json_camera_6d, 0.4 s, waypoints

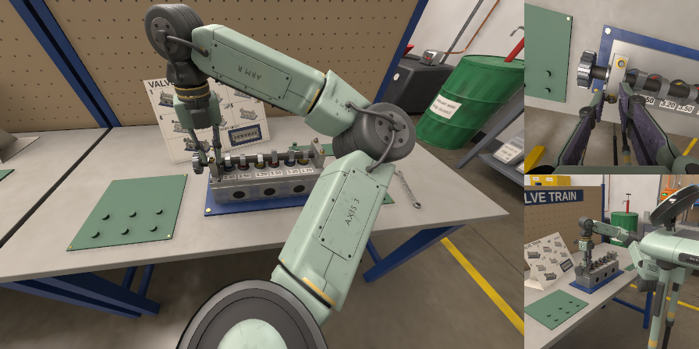R -134 -52 452, 0 71 71, 94 -25 24, 21. Base. Head -7 45. Camera 458, 0 -71 -70
{"arm": {"position": [-0.134, -0.052, 0.452], "rotation": [-0.347, -0.662, 0.665, 0.938, -0.247, 0.244], "gripper": 0.021}, "base": [0.000, 0.000, 0.000], "head": [-0.122, 0.781]}

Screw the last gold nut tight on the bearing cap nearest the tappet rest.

{"arm": {"position": [-0.136, -0.051, 0.451], "rotation": [-0.974, -0.158, 0.163, 0.227, -0.688, 0.690], "gripper": 0.022}, "base": [0.000, 0.000, 0.000], "head": [-0.121, 0.781]}
